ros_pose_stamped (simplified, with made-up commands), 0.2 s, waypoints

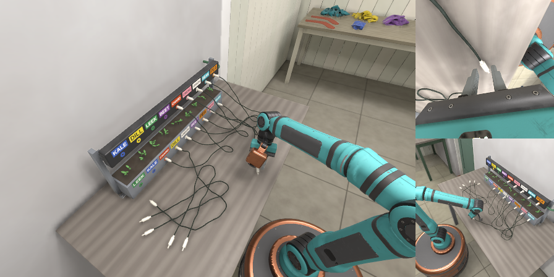R 422 -59 33, -17 30 -94, -88 -48 0, 28. Camera 128 497 833, 53 -45 -72, -66 -75 -2
pose: {position: {x: 0.4219, y: -0.0595, z: 0.0328}, orientation: {x: -0.848, y: 0.501, z: 0.153, w: 0.088}}
gripper: {position: 0.0283}

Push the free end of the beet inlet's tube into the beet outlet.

pose: {position: {x: 0.4206, y: -0.0577, z: 0.0164}, orientation: {x: -0.848, y: 0.498, z: 0.156, w: 0.090}}
